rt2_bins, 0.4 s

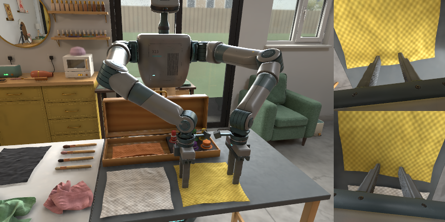R 657 0 18, 0 0 -100, 100 -3 0, 50. L 665 208 18, 0 0 -100, -100 4 0, 48. Base. Camera 1376 -188 600, -92 15 -36, 15 99 1

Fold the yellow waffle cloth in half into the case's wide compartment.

0 128 128 124 128 128 128 155 128 128 124 128 128 128 158 128 128 128
